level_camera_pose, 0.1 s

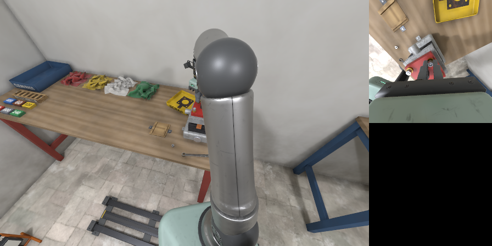R 72 458 569, 0 100 0, 66 0 75, 12. Head -10 48. Camera 680, 0 75 66, 100 0 0
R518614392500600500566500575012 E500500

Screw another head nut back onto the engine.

R518615392500600500575500566027 E499500
